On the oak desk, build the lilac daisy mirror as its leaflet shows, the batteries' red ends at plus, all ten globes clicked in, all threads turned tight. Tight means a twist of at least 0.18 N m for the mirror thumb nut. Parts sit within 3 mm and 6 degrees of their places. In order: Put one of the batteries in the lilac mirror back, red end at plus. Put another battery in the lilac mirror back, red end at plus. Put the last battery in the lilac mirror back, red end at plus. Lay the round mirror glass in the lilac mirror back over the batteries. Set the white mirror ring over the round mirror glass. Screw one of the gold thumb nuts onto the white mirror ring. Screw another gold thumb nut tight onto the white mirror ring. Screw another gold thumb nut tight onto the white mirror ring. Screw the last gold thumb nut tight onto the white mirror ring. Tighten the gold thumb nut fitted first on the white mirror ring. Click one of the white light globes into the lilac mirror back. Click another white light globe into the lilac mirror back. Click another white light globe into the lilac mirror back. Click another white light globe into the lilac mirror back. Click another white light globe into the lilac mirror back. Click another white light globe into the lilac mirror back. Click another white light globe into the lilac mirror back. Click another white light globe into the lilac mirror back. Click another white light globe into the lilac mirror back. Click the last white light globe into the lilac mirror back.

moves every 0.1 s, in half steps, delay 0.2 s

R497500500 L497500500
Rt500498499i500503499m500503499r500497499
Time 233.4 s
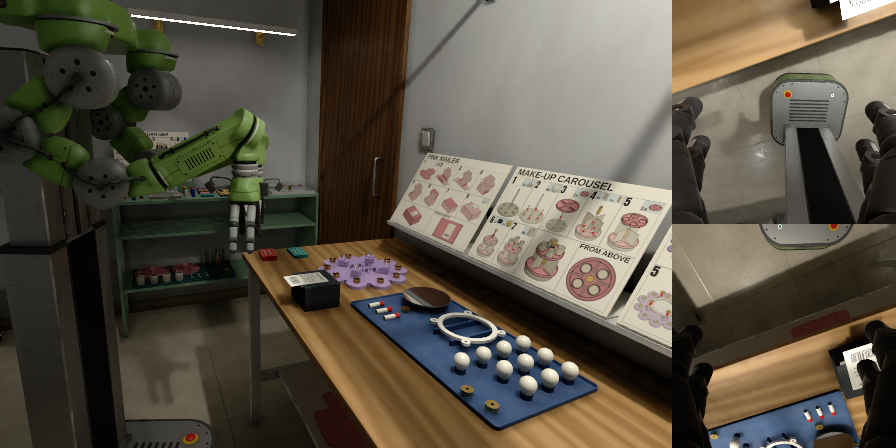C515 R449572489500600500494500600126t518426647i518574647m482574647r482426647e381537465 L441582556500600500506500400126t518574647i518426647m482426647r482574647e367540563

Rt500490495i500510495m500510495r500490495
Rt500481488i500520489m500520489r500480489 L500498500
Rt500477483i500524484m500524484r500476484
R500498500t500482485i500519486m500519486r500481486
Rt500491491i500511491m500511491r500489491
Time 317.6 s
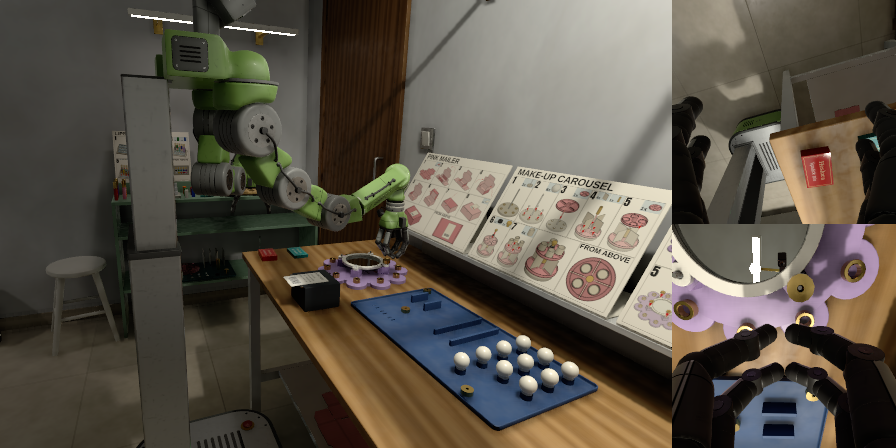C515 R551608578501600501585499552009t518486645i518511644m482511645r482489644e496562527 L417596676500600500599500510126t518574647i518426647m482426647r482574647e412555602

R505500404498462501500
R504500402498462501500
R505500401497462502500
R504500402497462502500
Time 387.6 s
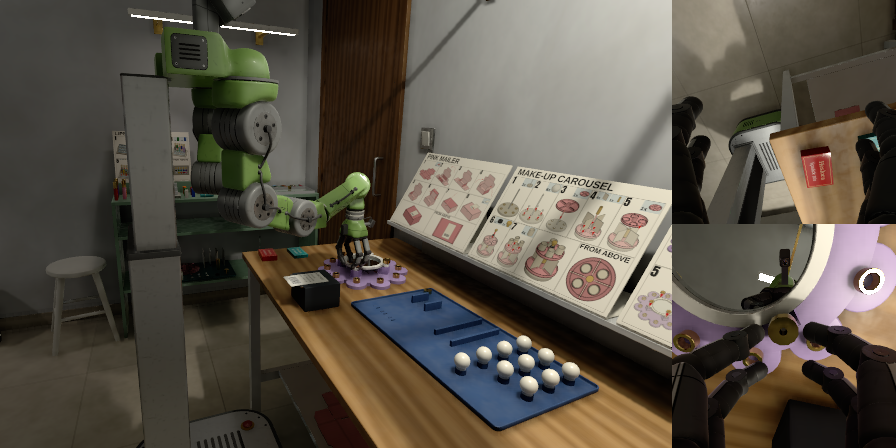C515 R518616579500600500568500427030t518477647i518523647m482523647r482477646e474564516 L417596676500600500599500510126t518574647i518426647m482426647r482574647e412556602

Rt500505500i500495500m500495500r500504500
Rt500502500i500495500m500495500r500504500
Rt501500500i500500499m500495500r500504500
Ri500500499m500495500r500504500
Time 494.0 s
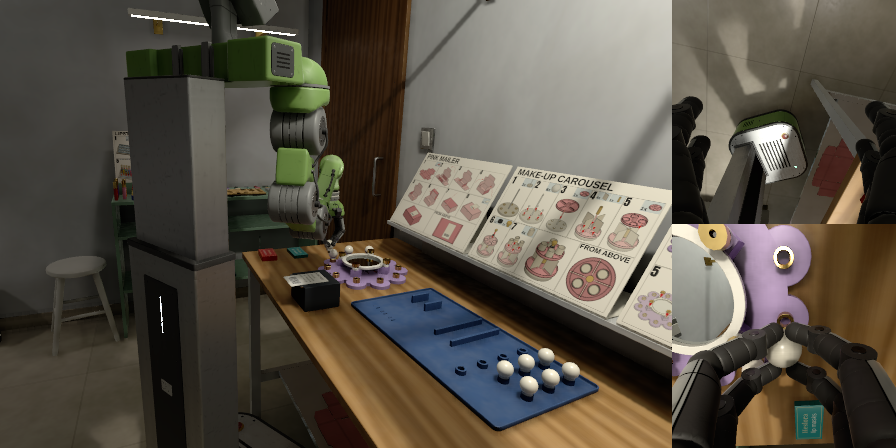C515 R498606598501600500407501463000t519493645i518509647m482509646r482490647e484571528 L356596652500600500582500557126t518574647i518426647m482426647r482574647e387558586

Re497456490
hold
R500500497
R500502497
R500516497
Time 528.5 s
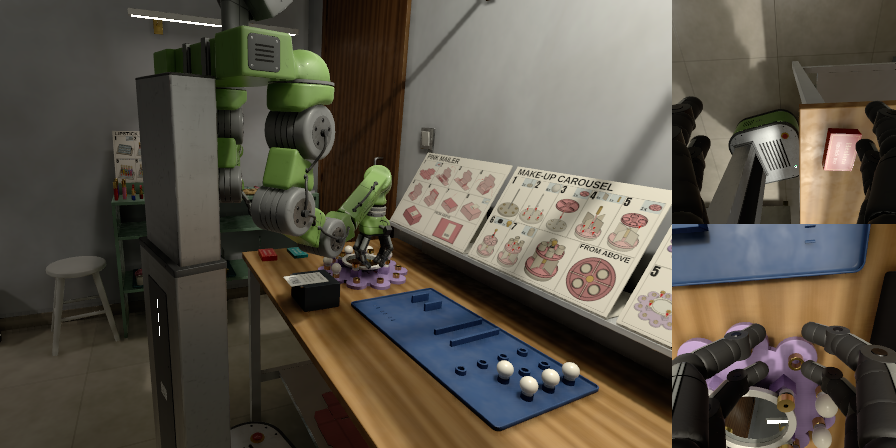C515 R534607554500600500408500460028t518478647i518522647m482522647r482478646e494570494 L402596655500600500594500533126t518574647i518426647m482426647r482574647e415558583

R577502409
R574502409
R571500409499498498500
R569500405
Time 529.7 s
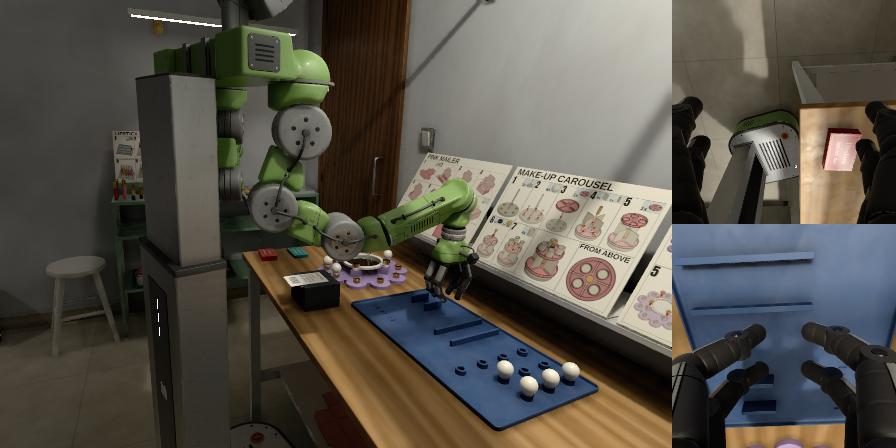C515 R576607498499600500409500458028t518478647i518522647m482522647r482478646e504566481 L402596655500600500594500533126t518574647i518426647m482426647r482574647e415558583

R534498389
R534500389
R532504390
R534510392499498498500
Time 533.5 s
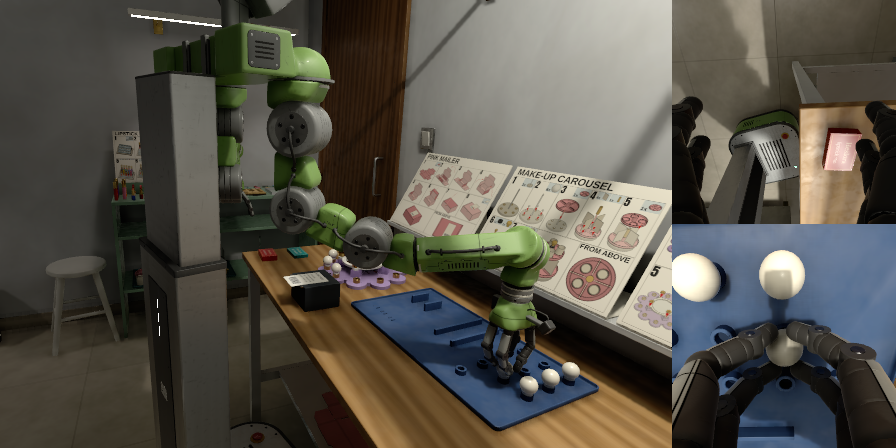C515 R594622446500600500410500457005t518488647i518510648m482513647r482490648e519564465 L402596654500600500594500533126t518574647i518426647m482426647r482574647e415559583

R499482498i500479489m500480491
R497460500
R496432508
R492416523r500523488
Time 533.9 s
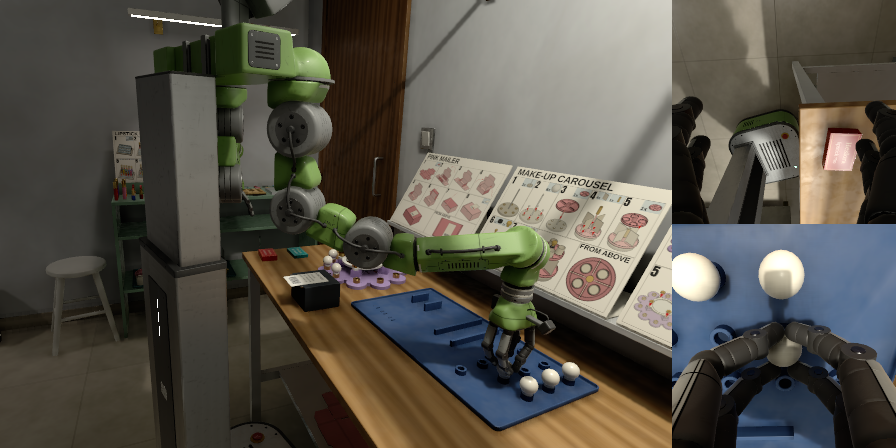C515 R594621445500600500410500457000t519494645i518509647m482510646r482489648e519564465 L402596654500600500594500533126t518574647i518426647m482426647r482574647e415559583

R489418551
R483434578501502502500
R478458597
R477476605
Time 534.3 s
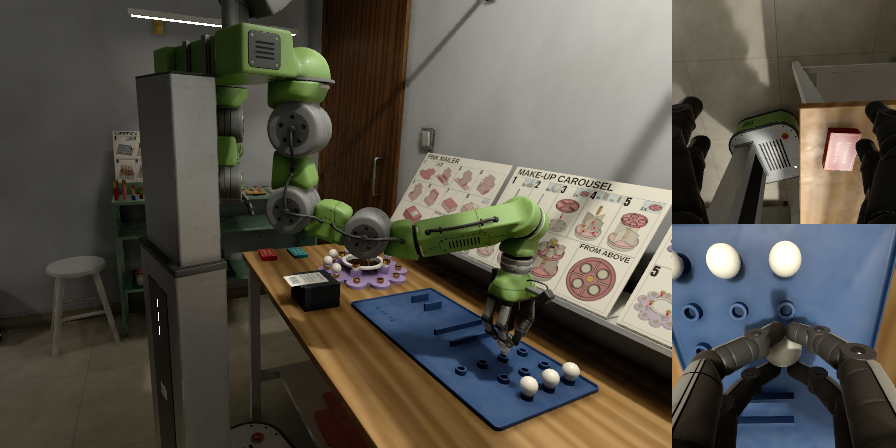C515 R592606450501600500410501457000t520494645i518509647m482510646r482489648e518558467 L402596654500600500594500533126t518574647i518426647m482426647r482574647e415559583

R478490610
R478496610501502502500
R475500609
R476500608
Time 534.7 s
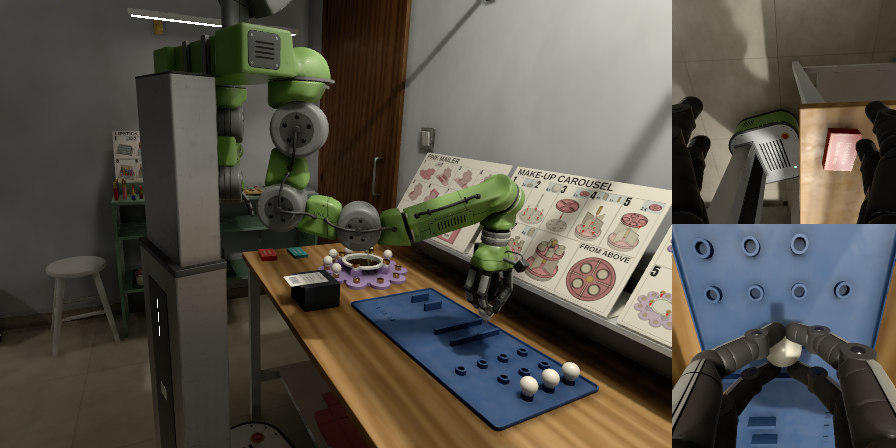C515 R588600471501600500410501457000t520494645i518509647m482510646r482489648e513557474 L402596655500600500594500533126t518574647i518426647m482426647r482574647e415559583

R476500608
R476500608501502502500
R476498608
R476500608
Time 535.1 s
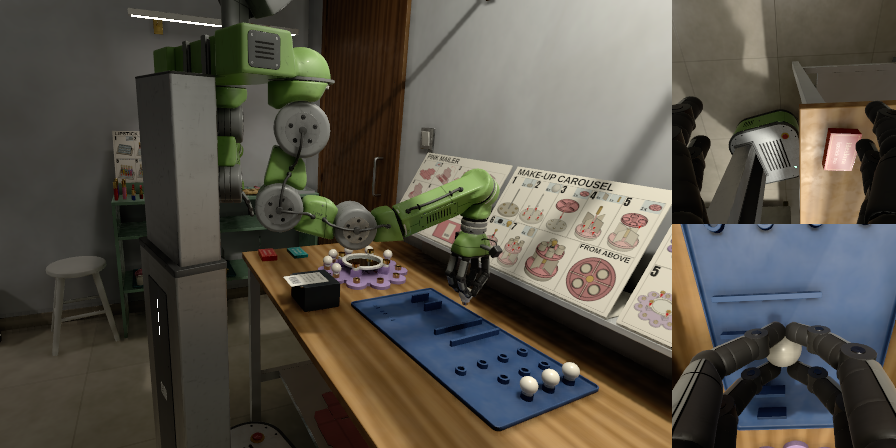C515 R583600494500600500409500458000t520494645i518509647m482510646r482489648e511559481 L402596655500600500594500533126t518574647i518426647m482426647r482574647e415559583

R477500605
R477498605
R475498606502502499500
R476500608
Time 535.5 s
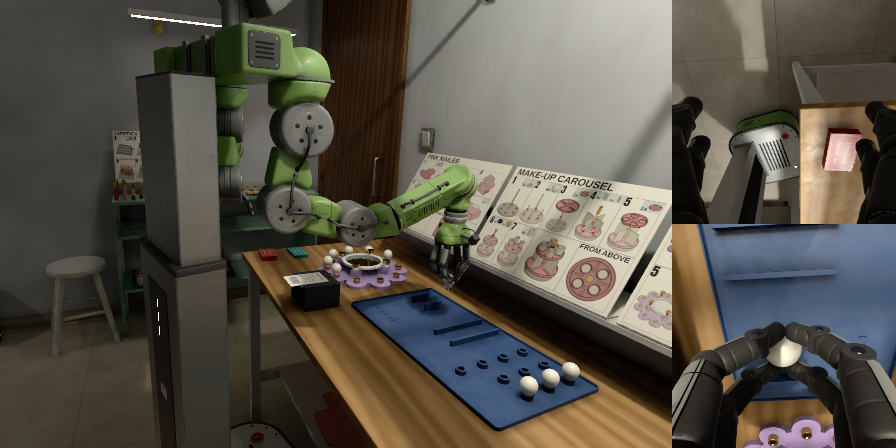C515 R579600517500600499409500459000t520494645i518509647m482510646r482489648e511559488 L402596655500600500594500533126t518574647i518426647m482426647r482574647e415559583

R478500607
R478498607
R477498605503502500500
R477498605
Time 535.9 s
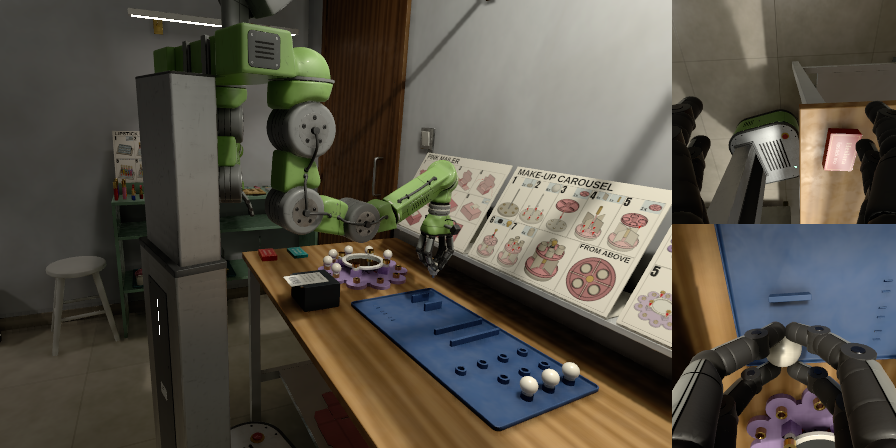C515 R574600539500600499408500460000t520494645i518509647m482510646r482489648e513559498 L402596655500600500594500533126t518574647i518426647m482426647r482574647e415559583

R477498605
R478498607
R478498607
R480498606
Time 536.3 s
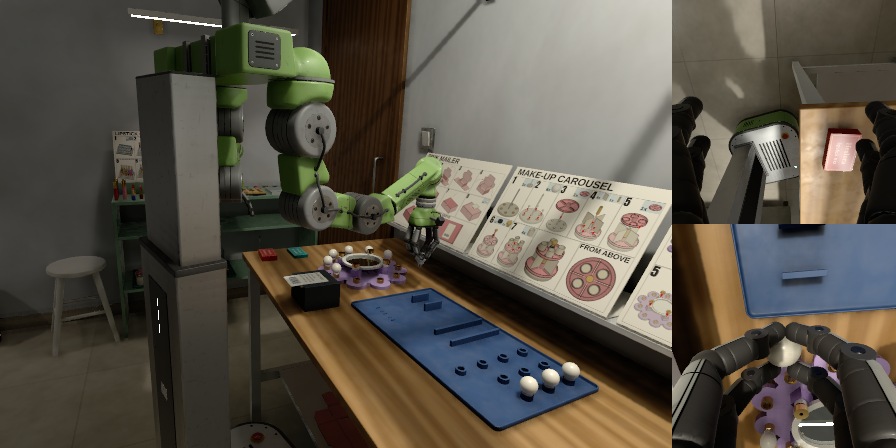C515 R569600562500600499408499461000t520494645i518509647m482510646r482489648e516558510 L402596655500600500594500533126t518574647i518426647m482426647r482574647e415559583

R480500603
R479504598504502499500
R480510593
R483518583
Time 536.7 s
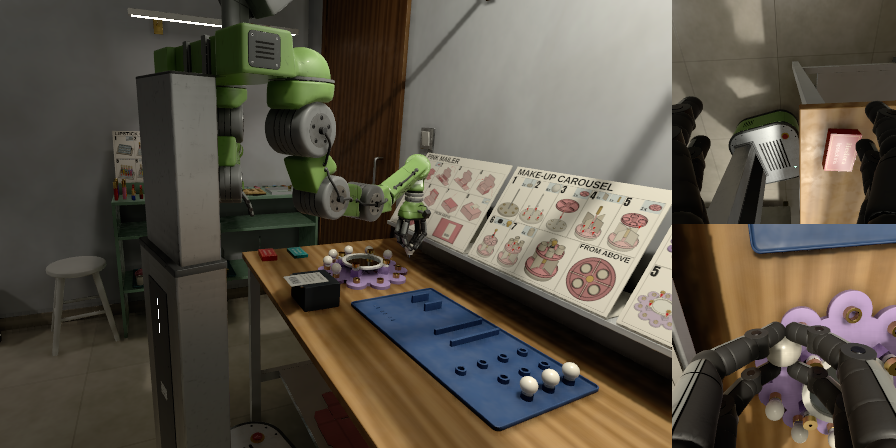C515 R565601584500600499408499461000t520494645i518509647m482510646r482489648e519553524 L402596655500600500594500533126t518574647i518426647m482426647r482574647e415559583

R489524558
R494526532
R498518511
R501508502502500499500
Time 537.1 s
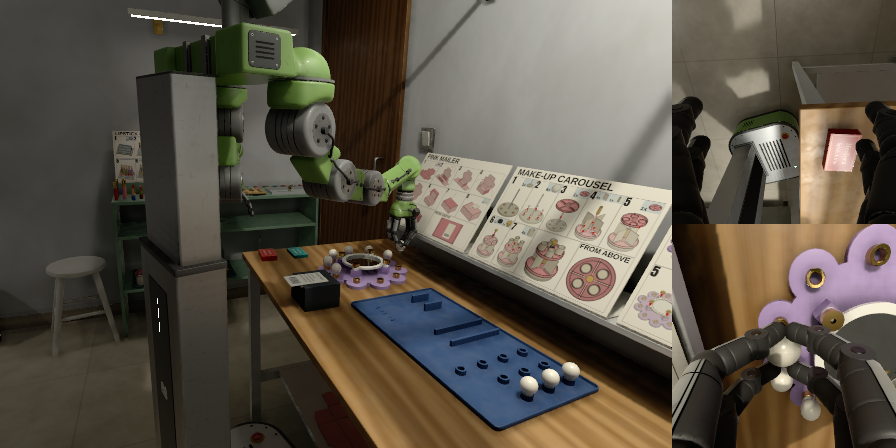C515 R561604601500600499408499461000t520494645i518509647m482510646r482489648e520545536 L402596655500600500594500533126t518574647i518426647m482426647r482574647e415559583

hold
R500500497
hold
hold
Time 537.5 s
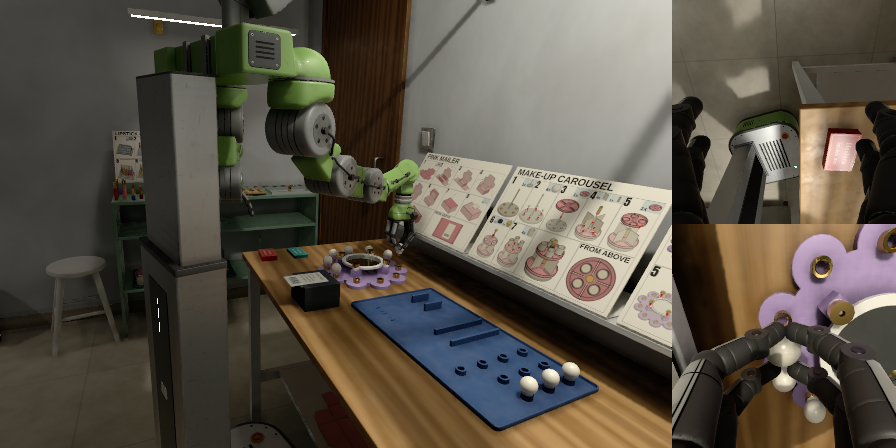C515 R560607603500600500408500461000t520494645i518509647m482510646r482489648e520544538 L402596655500600500594500533126t518574647i518426647m482426647r482574647e415559583

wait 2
R501498494
R500496493
hold
R499498496
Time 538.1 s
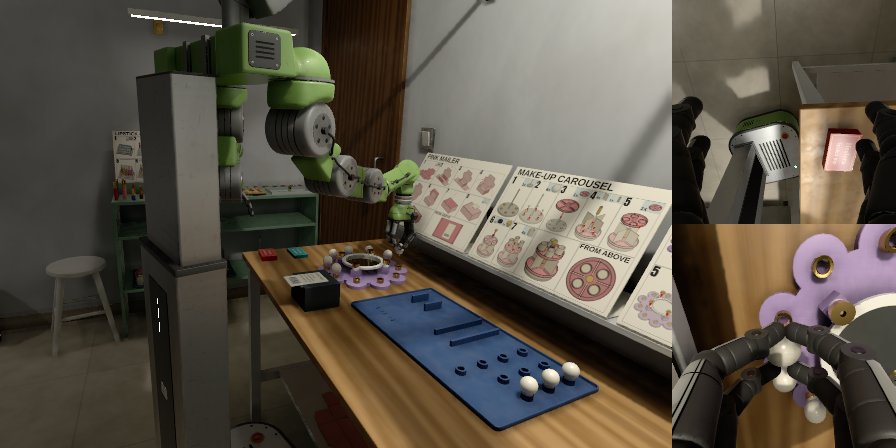C515 R561607603500600500408500461000t520494645i518509647m482510646r482489648e520545538 L402596655500600500594500533126t518574647i518426647m482426647r482574647e415559583

hold
hold
R500514497e501514502
R500532497e501518502
R498544497e501514502
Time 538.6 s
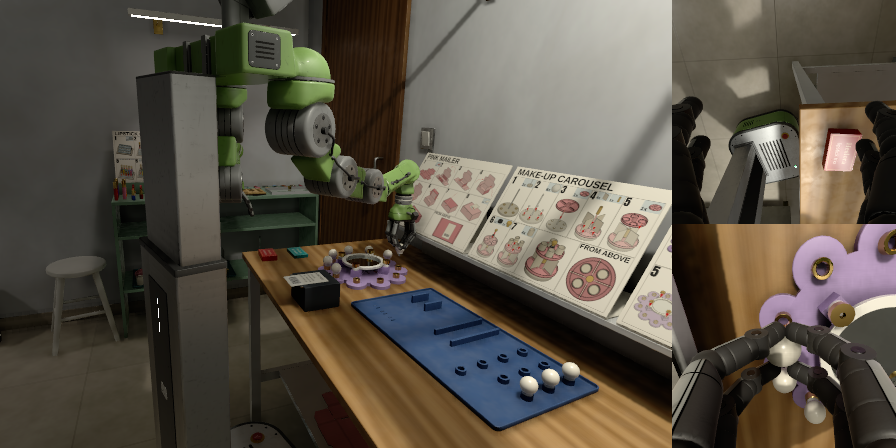C515 R561607603500600500408500461000t520494645i518509647m482510646r482489648e520545537 L402596655500600500594500533126t518574647i518426647m482426647r482574647e415559583

R499538498
R498534497
R500522497
hold
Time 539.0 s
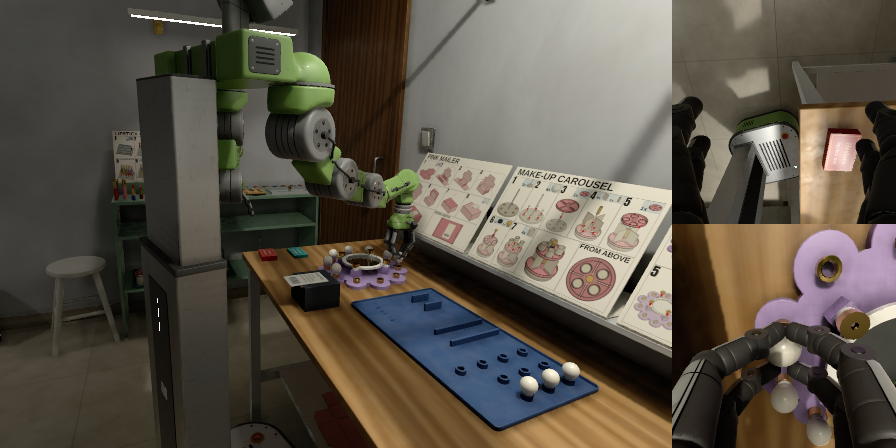C515 R561616603500600499408500461000t520494645i518509647m482510646r482489648e520548538 L402596655500600500594500533126t518574647i518426647m482426647r482574647e415559583

hold
hold
R499508496
R499516496
R499520496
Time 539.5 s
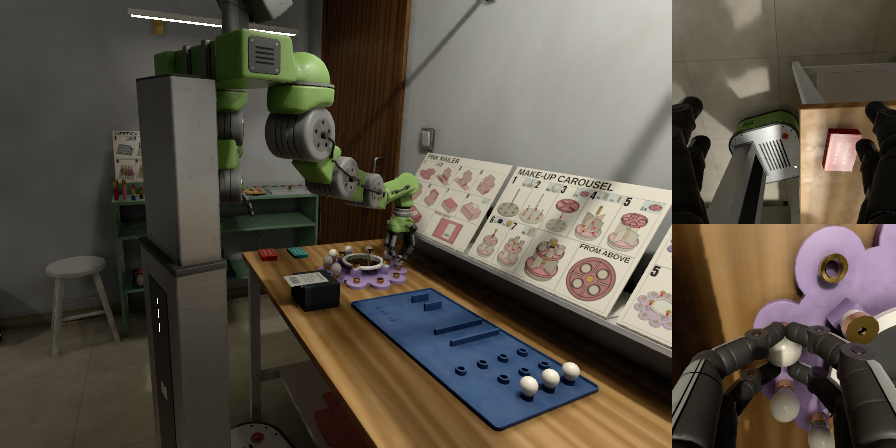C515 R561618603500600500408500461000t520494645i518509647m482510646r482489648e520548538 L402596655500600500594500533126t518574647i518426647m482426647r482574647e415559583

R499524496
R499524496
hold
R499516496
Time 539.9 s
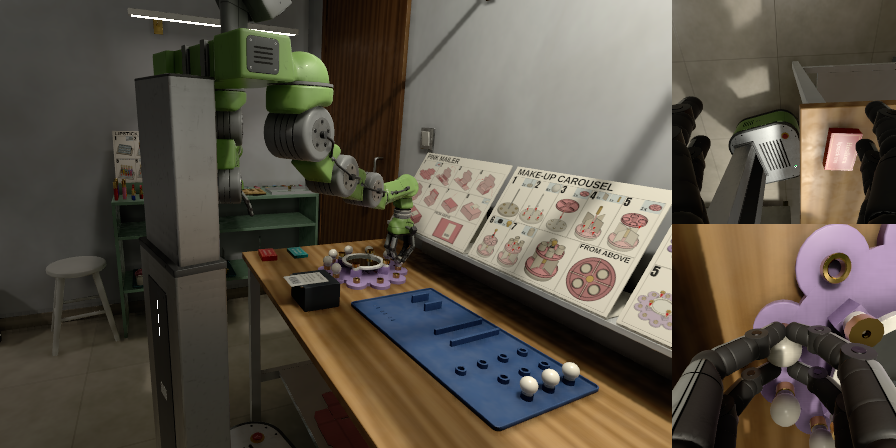C515 R561620603500600500408500462000t520495645i518509647m482510646r482490647e520547538 L402596654500600500594500533126t518574647i518426647m482426647r482574647e415559583

R499508496
R499502496
R499496496
R499494496
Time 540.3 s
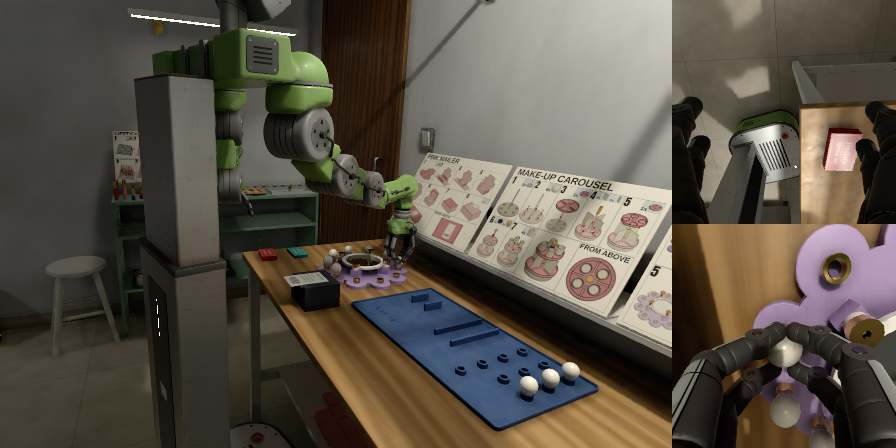C515 R561620603500600500408500462000t520495645i518509647m482510646r482490647e520547538 L402596655500600500594500533126t518574647i518426647m482426647r482574647e415559583

hold
hold
R499496496r500522489
R499494496t499503498i500486493m500488494r500514493
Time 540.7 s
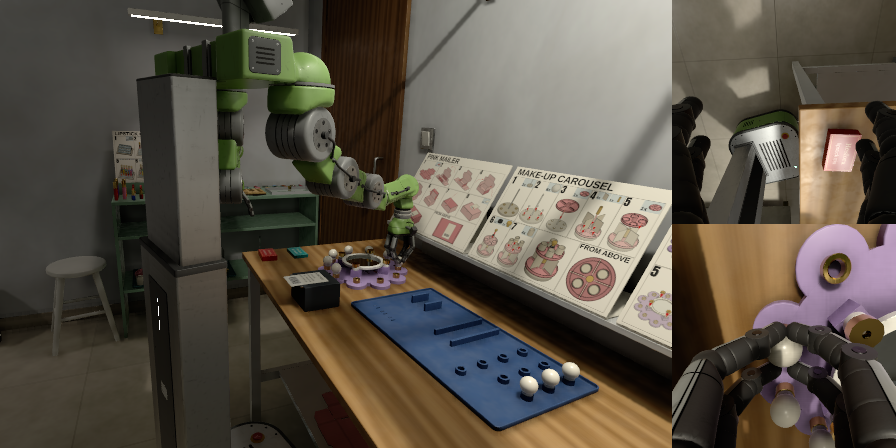C515 R561620603500600500408500461000t520495645i518509647m482510646r482490647e520548538 L402596655500600500594500533126t518574647i518426647m482426647r482574647e415559583

R499478496t499492500i500501497m500501498r500500497
R501456492t499484502i500512500m500511500r500489500
R513440468t499483502i500514500m500513500r500488500
R525442436r500488501
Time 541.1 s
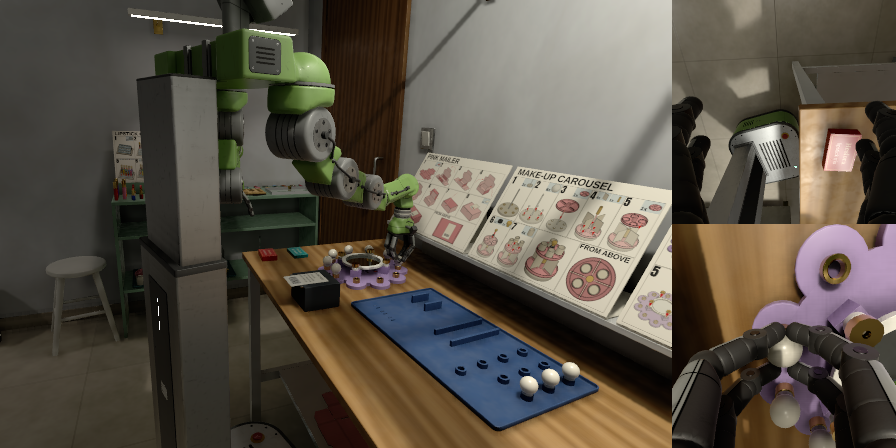C515 R561618603500600500408500462003t519492644i518511646m482511646r482489646e520549537 L402596655500600500594500533126t518574647i518426647m482426647r482574647e415559583

R540458410t499492501i500505500m500505501r500495500
R554472396t499492501i500501500r500497500
R557492387498498501500r500497500
R557498387t500493501m500499500
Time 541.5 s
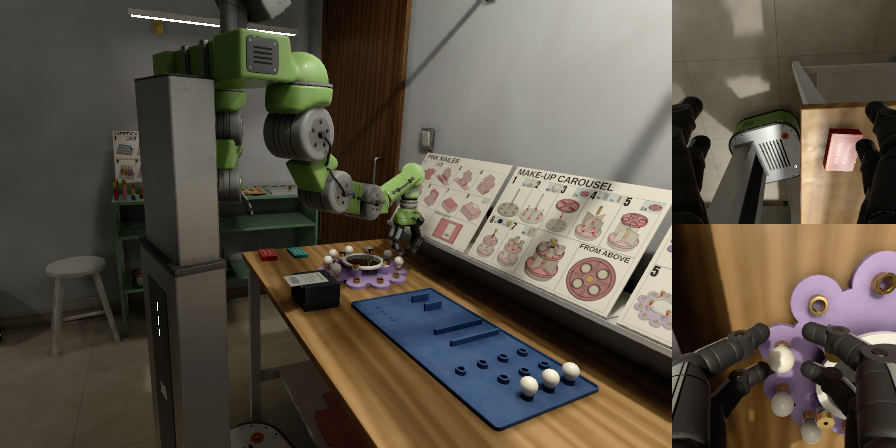C515 R565608590501600501408501461026t518481646i518523647m482523647r482479646e519554529 L401596655500600500594500534126t518574647i518426647m482426647r482574647e415559583

R556500388
R556500388
R557500387t500494500r500498501
R556502385
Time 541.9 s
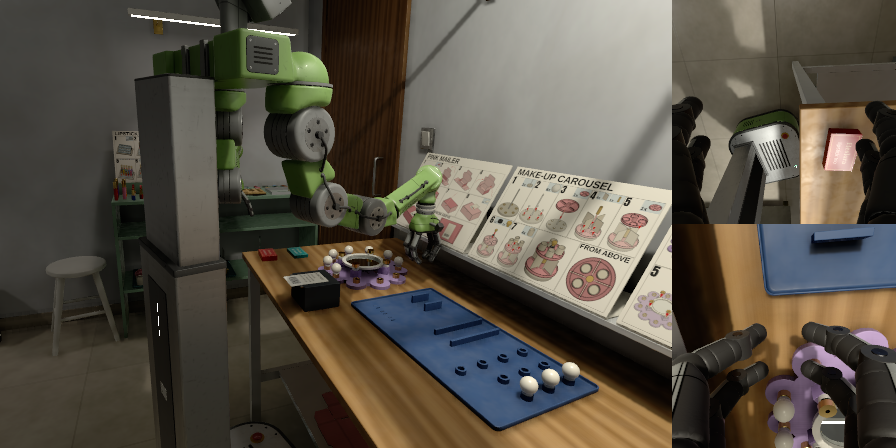C515 R575607568502600501408502460028t518479647i518522647m482522647r482478646e520561516 L402596655500600500594500533126t518574647i518426647m482426647r482574647e415559583

R554502386496498505500
R554506386r500501500
R554508386
R552508386
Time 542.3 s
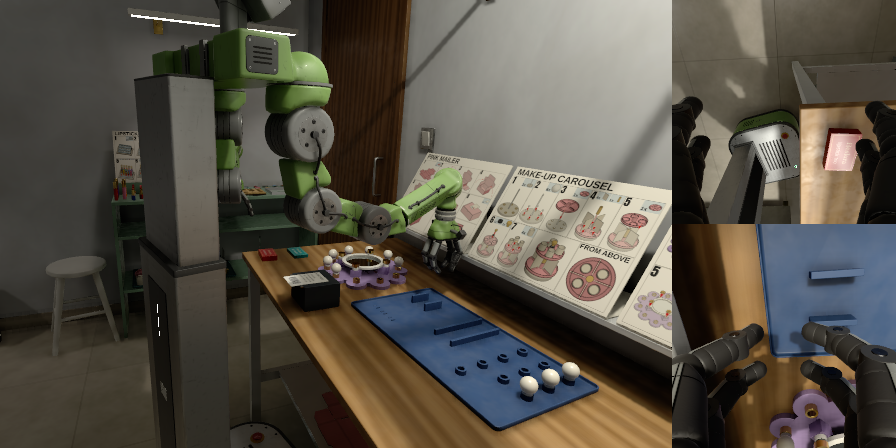C515 R585606545503600501409503460031t518476647i518522647m482522647r482476647e522563504 L402596655500600500594500533126t518574647i518426647m482426647r482574647e415559583

R552508386t501498500
R552508386499498506500
R552508386t501499500
R550508384t500499500
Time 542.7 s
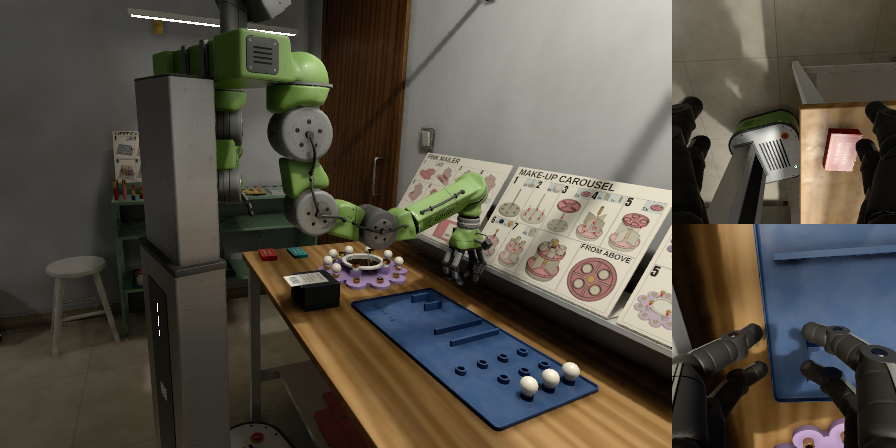C515 R594606523502600501409502459031t518476647i518522647m482522647r482477647e524563495 L402596655500600500594500533126t518574647i518426647m482426647r482574647e415559583

R549508385
R550508387496498505500t500499500
R550508387t500499500
R552506386
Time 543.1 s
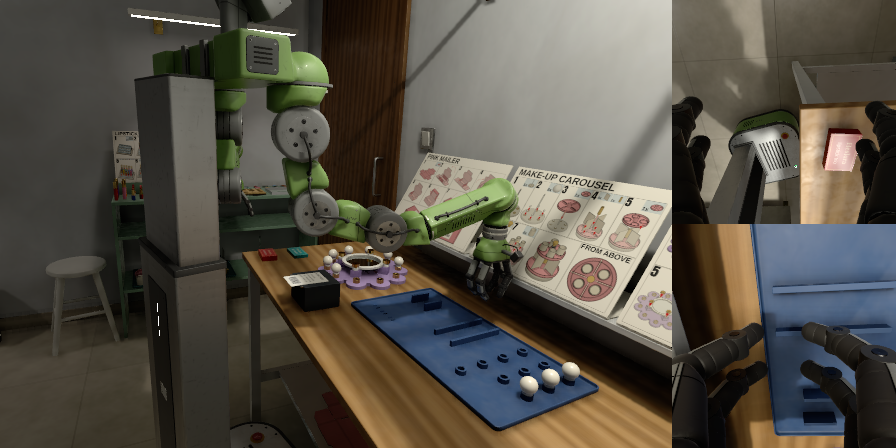C515 R604607501502600501409502459030t519477647i518522647m482522647r482477647e529562486 L402596655500600500594500533126t518574647i518426647m482426647r482574647e415559583

R550504387
R550500387
R550498387500498503500t499497501
R550500387
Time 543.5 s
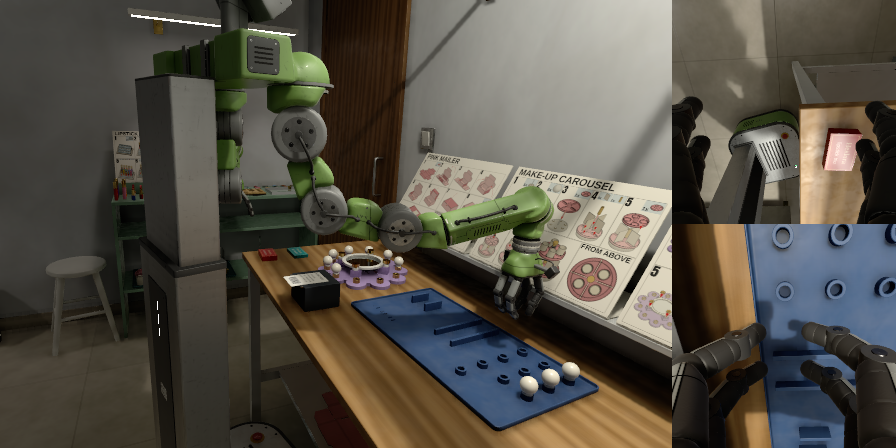C515 R614608479501600500409501458028t519479646i518522647m482522647r482477647e536558477 L402596655500600500594500533126t518574647i518426647m482426647r482574647e415559583

R548506388
R545516393
R538538411499498498500t500498500
R528556434
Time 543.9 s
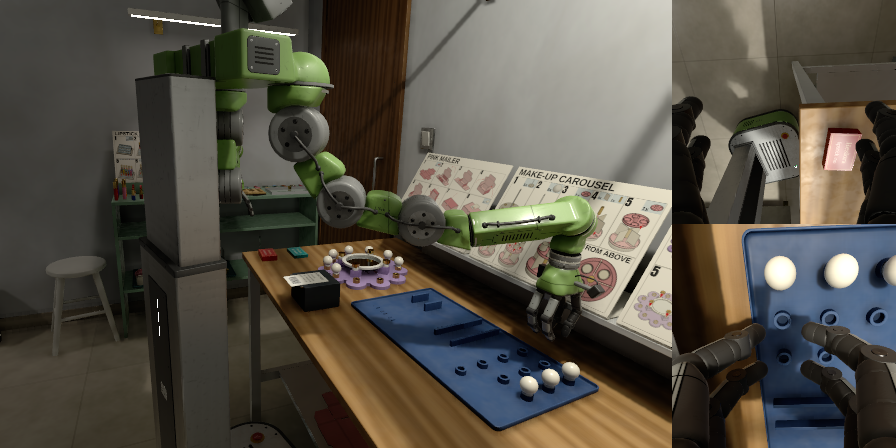C515 R623609456499600500410500457029t518478647i518522647m482522647r482477647e546551467 L402596654500600500594500533126t518574647i518426647m482426647r482574647e415559583

R513558465
R503546488t500501500
R497528500
R496512501
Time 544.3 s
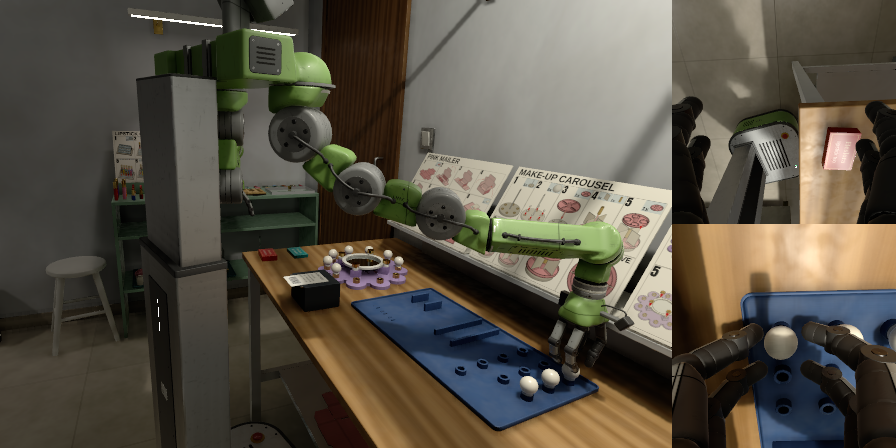C515 R629619445499600500410499456030t518476647i518522647m482522647r482477647e554545460 L402596654500600500594500534126t518574647i518426647m482426647r482574647e415559583

hold
R497500500
hold
hold
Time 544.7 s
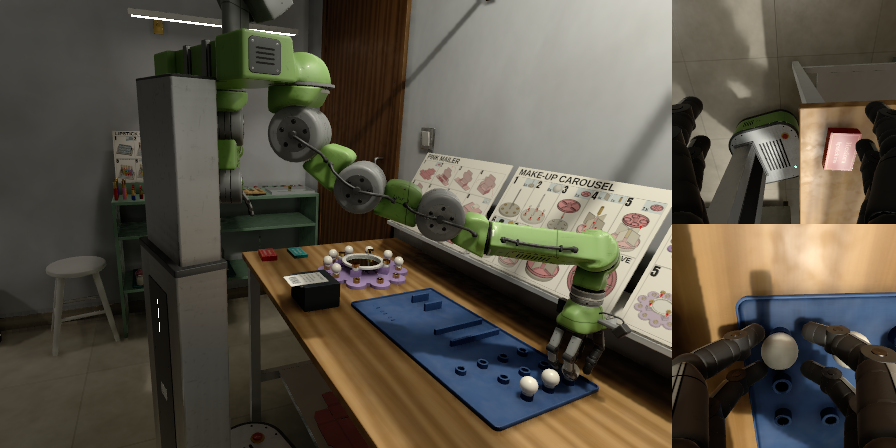C515 R628622445500600500410500456029t518477647i518522647m482522647r482477647e554546460 L402596654500600500594500533126t518574647i518426647m482426647r482574647e415559583

hold
hold
R497498502
R495498504
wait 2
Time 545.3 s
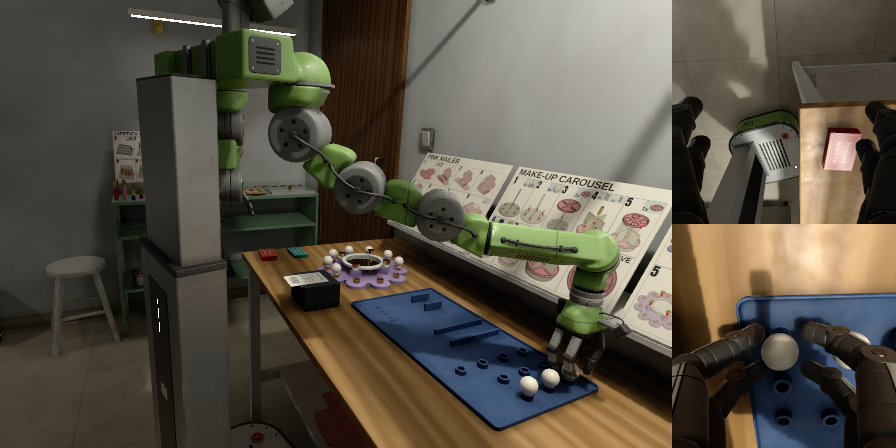C515 R628622445500600500410500456029t518477647i518522647m482522647r482477647e554546460 L402596654500600500594500533126t518574647i518426647m482426647r482574647e415559583

hold
R500498503
R501498504
R502498503
hold
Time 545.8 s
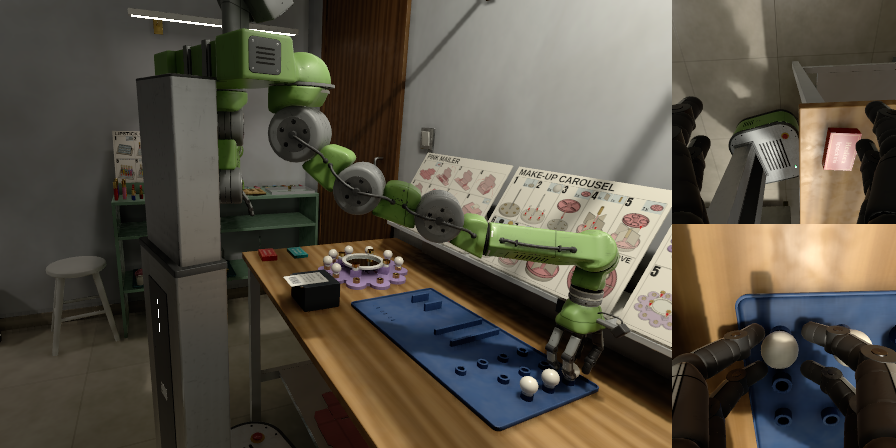C515 R628622445500600500410500456029t518477647i518522647m482522647r482477647e554547460 L402596654500600500594500533126t518574647i518426647m482426647r482574647e415559583

R498498501
hold
hold
hold
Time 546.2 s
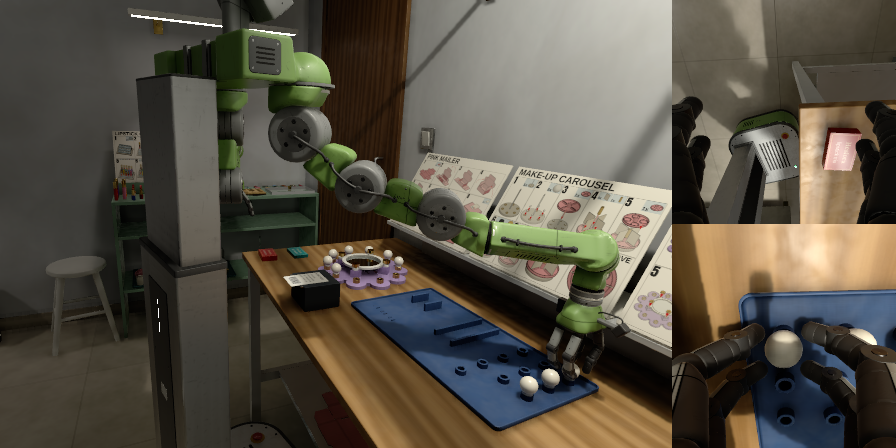C515 R629622446500600500410500456029t518477647i518522647m482522647r482477647e554546460 L402596654500600500594500533126t518574647i518426647m482426647r482574647e415559583

hold
Rt501504500i500497500m500497500r500504500
Rt501506500i500495500m500494500r500506500
Rt500506500i500495500r500506500
Rt500506500i500495500m500494500r500506500
Rt500506500i500495500m500494500r500506500
Rt500506500i500495500m500494500r500506500
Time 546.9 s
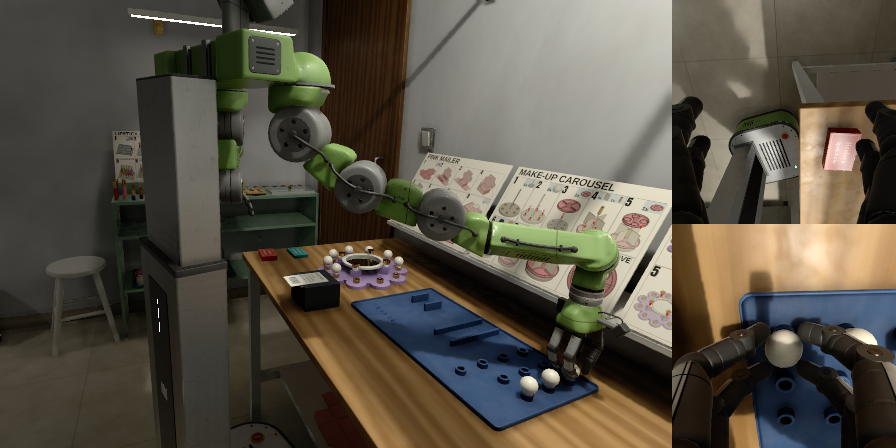C515 R629622446500600500410500456020t519483647i518518647m482518647r482482647e554546460 L402596654500600500594500533126t518574647i518426647m482426647r482574647e415559583

Rt500506500i500495500m500494500r500506500
Rt500501499i500495500m500499499r500507499
Ri500495500r500504499
Rt500506498i500495498m500492497r500506497
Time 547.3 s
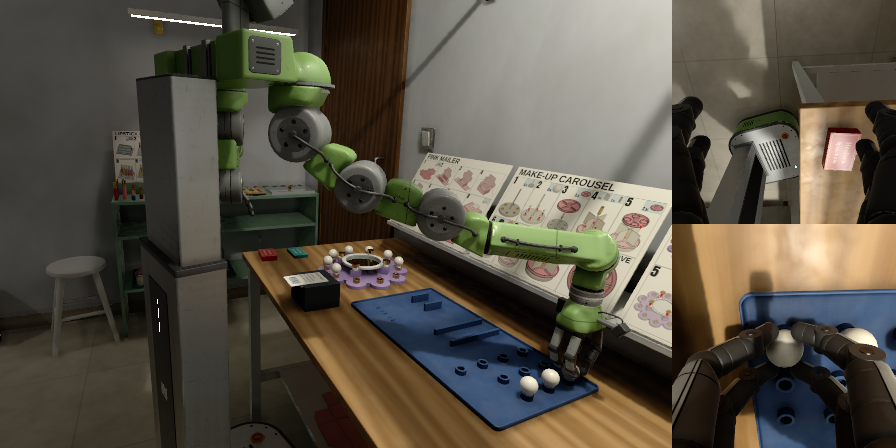C515 R629622446500600500410500456008t519489647i518513647m482513647r482488647e554546460 L402596654500600500594500533126t518574647i518426647m482426647r482574647e415559583

Rt500512496i500489495m500484494r500512494
R497498500t500515494i500482491m500479491r500520490
R497494500t499514493i500481490m500479490r500520490
R497478500
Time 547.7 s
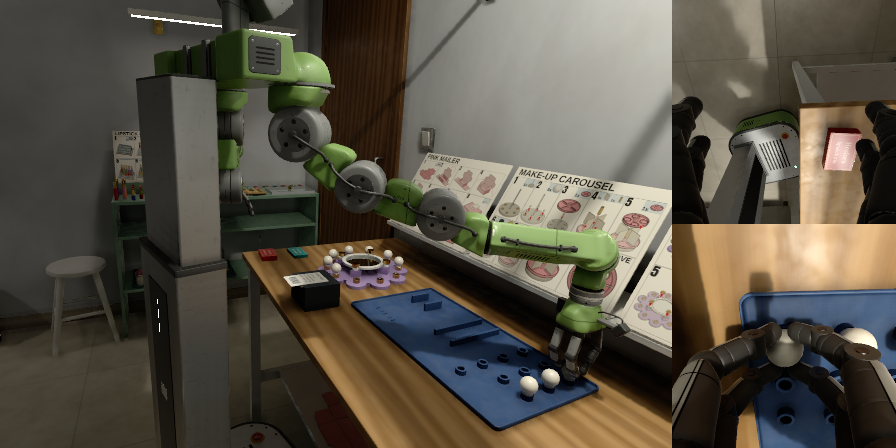C515 R629622446500600500410500456003t519492646i518511647m482510646r482491647e554546460 L402596654500600500594500533126t518574647i518426647m482426647r482574647e415559583

R496458501
R490432507t499512494
R482414519
R464416545
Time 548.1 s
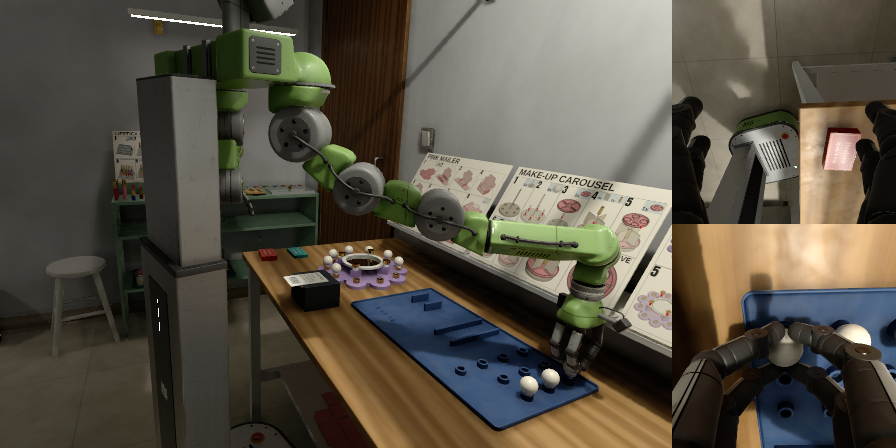C515 R629618446500600500410500456001t520494646i518511647m482509646r482491646e553546461 L402596654500600500594500533126t518574647i518426647m482426647r482574647e415559583

R445434567501502502500
R434460582
R431478587
R428492590
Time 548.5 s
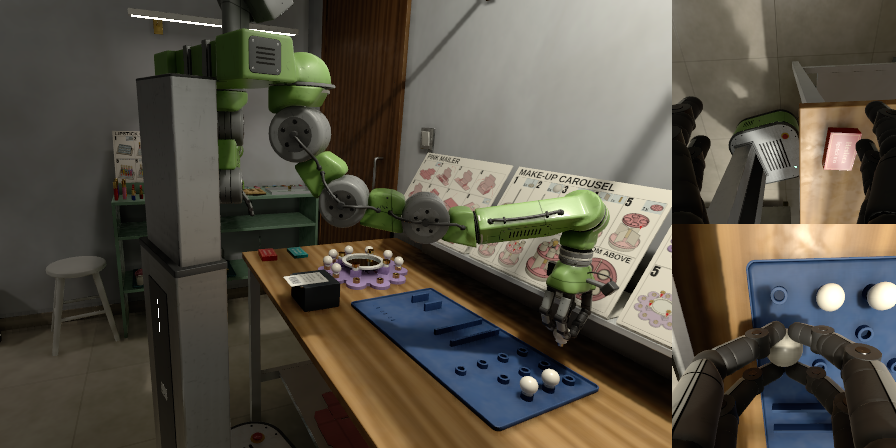C515 R622603454501600500410501457001t520494645i518511647m482509646r482491646e546549465 L402596654500600500594500533126t518574647i518426647m482426647r482574647e415559583

R428498590
R428500590501502504500
R428500590
R428502590
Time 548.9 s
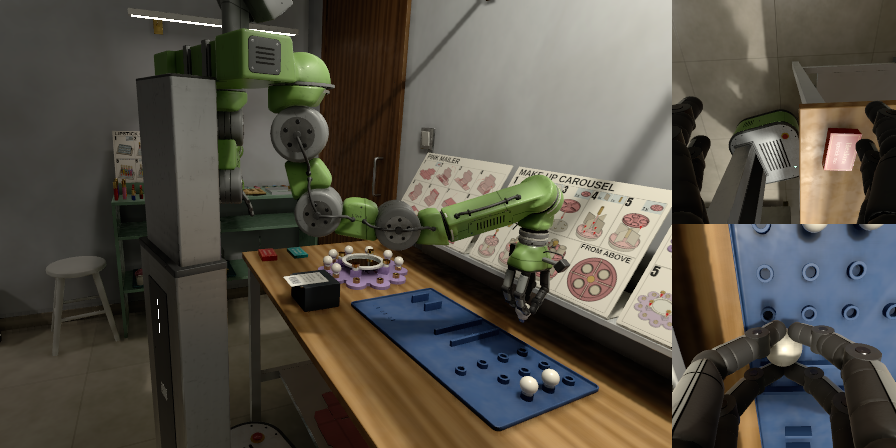C515 R608600472502600500410501457001t521495645i518511647m482506646r482493646e533556474 L402596654500600500594500533126t518574647i518426647m482426647r482574647e415559583

R426502588e440506530 Le500502500
R426502588501502502500
R425500587
R425502587
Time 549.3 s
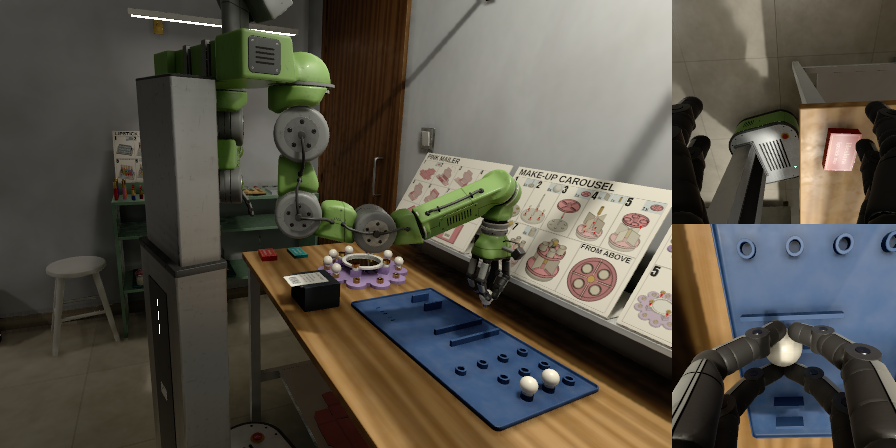C515 R594600490501600500409501458001t521495645i518511647m482506646r482493646e520560480 L402596654500600500594500533126t518574647i518426647m482426647r482574647e415559583

R425500587
R425502587
R425502587501502502500
R426502584
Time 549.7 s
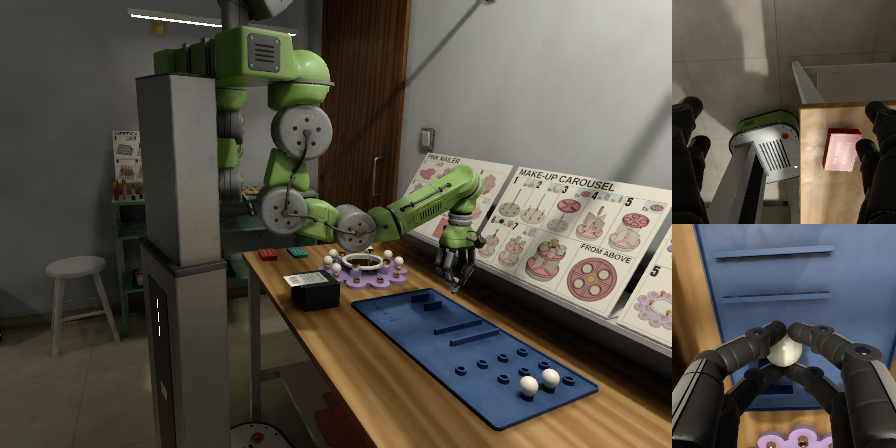C515 R579600508501600500409501459001t521495645i518511647m482506646r482493646e509562485 L402596655500600500594500533126t518574647i518426647m482426647r482574647e415559583

R423500583
R423500583
R423500583501502504500
R423500581
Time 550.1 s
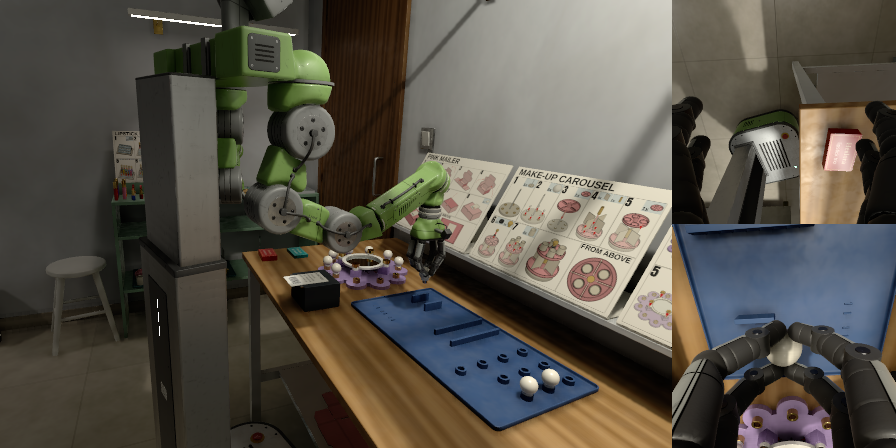C515 R563600526501600500409501460001t521495645i518511647m482506646r482493646e501564488 L402596655500600500594500533126t518574647i518426647m482426647r482574647e415559583

R423502581501502502500
R421502582
R421500582
R423500578
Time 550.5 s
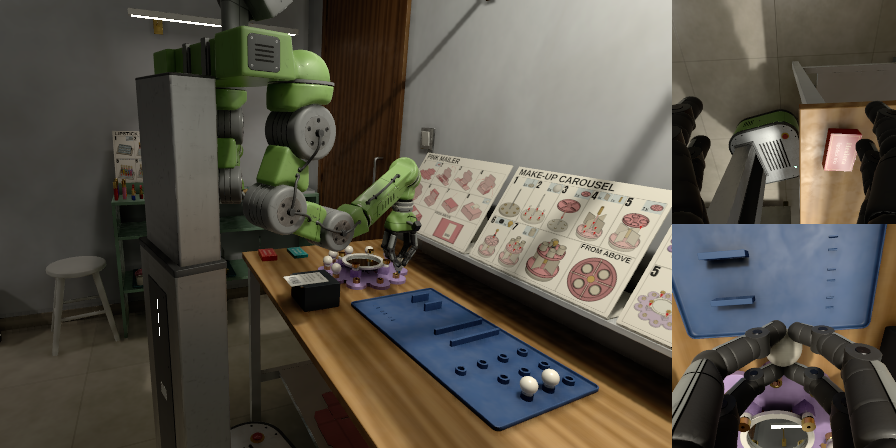C515 R547600543501600499408500461001t521495645i518511647m482506646r482493646e497565491 L402596655500600500594500533126t518574647i518426647m482426647r482574647e415559583

R427504575
R429512571501502502500
R435520564
R455526544
